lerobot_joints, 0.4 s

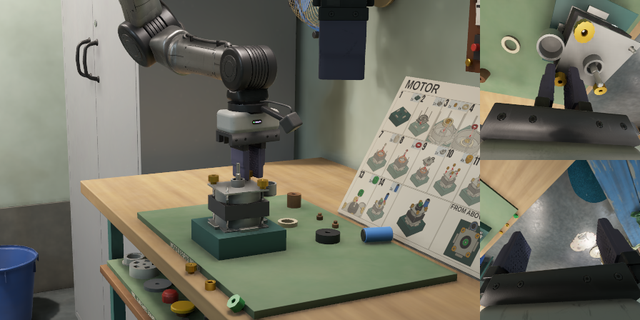R joints 52 61 -60 122 73 -95 55, 419 -299 360, 0 0 -100, 0 -100 0, 94. L joints 1 44 -44 120 31 -88 -1, 284 237 131, 0 0 -100, -79 -62 0, 17. Torso joints 591. Base. Camera 400 -1014 418, -10 97 -21, 99 10 0
{"right_j1.pos": 51.7, "right_j2.pos": 61.3, "right_j3.pos": -60.3, "right_j4.pos": 122.0, "right_j5.pos": 72.6, "right_j6.pos": -95.0, "right_j7.pos": 55.2, "right_grip.pos": 100, "left_j1.pos": 1.0, "left_j2.pos": 43.9, "left_j3.pos": -43.6, "left_j4.pos": 120.0, "left_j5.pos": 31.0, "left_j6.pos": -87.5, "left_j7.pos": -0.9, "left_grip.pos": 18, "t1.pos": 590.9, "forward.pos": 0.0, "left.pos": 0.0, "turn_left.pos": 0.0}

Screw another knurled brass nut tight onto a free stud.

{"right_j1.pos": 51.7, "right_j2.pos": 61.4, "right_j3.pos": -60.2, "right_j4.pos": 122.0, "right_j5.pos": 72.7, "right_j6.pos": -95.0, "right_j7.pos": 55.2, "right_grip.pos": 100, "left_j1.pos": 11.7, "left_j2.pos": 49.7, "left_j3.pos": -58.3, "left_j4.pos": 119.9, "left_j5.pos": 34.8, "left_j6.pos": -81.8, "left_j7.pos": -44.4, "left_grip.pos": 9, "t1.pos": 590.7, "forward.pos": 0.0, "left.pos": 0.0, "turn_left.pos": 0.0}
